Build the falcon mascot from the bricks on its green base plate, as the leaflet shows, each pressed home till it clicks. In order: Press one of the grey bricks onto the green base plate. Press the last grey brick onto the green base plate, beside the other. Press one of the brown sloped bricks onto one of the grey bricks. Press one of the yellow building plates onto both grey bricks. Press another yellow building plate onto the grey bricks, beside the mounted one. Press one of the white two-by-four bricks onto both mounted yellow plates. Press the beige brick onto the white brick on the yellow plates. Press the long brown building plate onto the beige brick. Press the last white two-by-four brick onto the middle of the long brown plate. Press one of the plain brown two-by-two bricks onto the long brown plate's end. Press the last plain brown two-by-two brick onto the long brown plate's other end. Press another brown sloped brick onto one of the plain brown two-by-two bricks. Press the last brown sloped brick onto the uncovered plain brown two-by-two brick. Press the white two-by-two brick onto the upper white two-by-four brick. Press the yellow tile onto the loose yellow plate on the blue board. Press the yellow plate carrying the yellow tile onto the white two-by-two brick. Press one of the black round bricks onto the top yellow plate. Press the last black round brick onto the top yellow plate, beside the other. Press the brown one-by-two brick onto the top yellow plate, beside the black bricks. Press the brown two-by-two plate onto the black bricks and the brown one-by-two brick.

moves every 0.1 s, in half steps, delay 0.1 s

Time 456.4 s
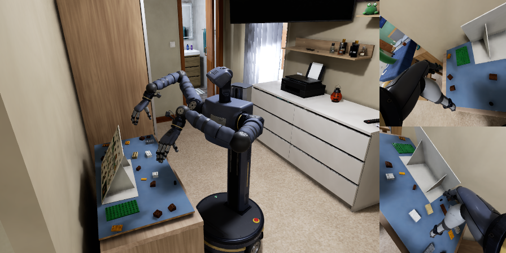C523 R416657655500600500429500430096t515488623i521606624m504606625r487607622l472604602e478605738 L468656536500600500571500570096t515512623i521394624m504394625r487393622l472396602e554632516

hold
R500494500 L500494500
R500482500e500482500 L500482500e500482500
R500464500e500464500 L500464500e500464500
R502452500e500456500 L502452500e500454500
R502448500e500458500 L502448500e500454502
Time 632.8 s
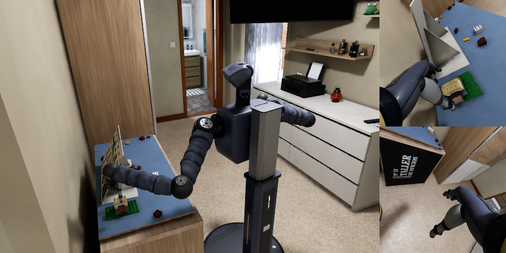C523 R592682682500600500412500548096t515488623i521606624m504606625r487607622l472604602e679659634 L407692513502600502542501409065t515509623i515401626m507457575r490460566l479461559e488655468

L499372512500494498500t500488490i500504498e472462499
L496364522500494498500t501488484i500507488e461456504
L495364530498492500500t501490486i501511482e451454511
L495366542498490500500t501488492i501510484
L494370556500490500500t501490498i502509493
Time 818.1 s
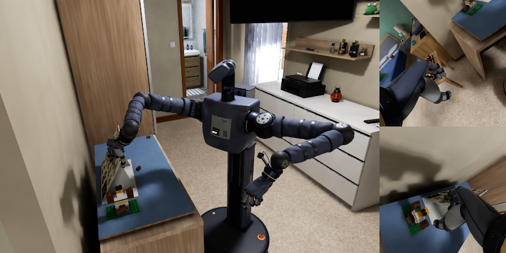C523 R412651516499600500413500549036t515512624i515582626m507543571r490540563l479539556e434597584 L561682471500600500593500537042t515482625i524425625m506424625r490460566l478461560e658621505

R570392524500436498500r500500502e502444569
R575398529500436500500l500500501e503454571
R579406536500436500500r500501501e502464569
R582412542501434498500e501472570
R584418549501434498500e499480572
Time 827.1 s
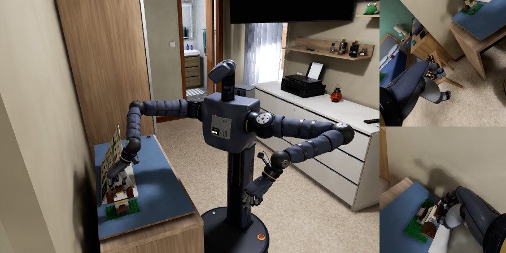C523 R408685511499600499411499455015t514525624i519565626m507545563r490543556l478542550e422617601 L561682471500600500593500537042t515482625i524425625m506424625r490460566l478461560e658621505

R500524502
R499526502
R499528502t506524493
R499524502
R499518504t503525493
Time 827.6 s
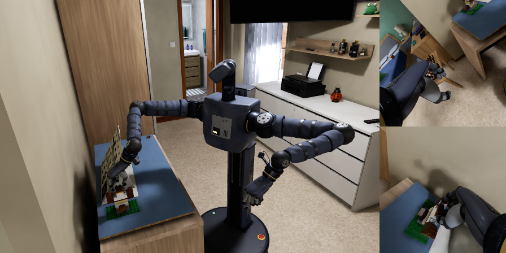C523 R408686511499600499411499455015t515525624i519565626m507545563r490543556l478542550e422617600 L562682471500600500593500537042t515482625i524425625m506424625r490460566l478461560e658621505

R497508503
R497504503
hold
hold
R499506502
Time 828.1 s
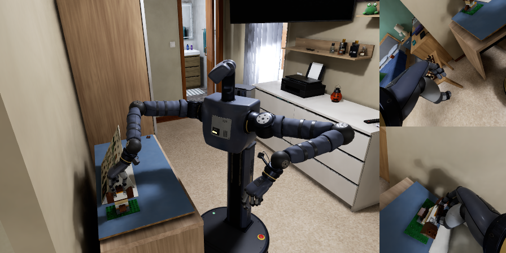C523 R408686511499600499411499455016t514524624i519564625m507545563r490543556l478542550e422617600 L561682471500600500593500537042t515482625i524425625m506424625r490460566l478461560e658621505

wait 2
R499502502
R499496502
R499492502
R500490502
hold
R500496500
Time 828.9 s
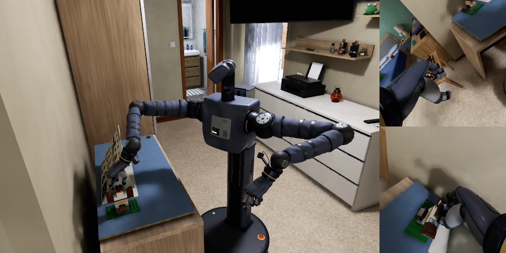C523 R408685511500600500410500455016t513525624i519564625m507545563r490543556l478542550e422617601 L561682471500600500593500537042t515482625i524425625m506424625r490460566l478461560e658621505

hold
hold
R497500505488520493500e498500509
R495498512479538489500
R494500510484530492500
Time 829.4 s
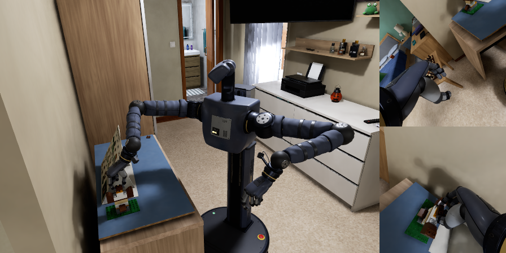C523 R408684511502600496408500461016t513525624i519564625m507545563r490543556l478542550e422617602 L561682471500600500593500537042t515482625i524425625m506424625r490460566l478461560e658621505

R499504502
R500506500t505526492i500476491
R500506500500500500500
R500506500
R500506502
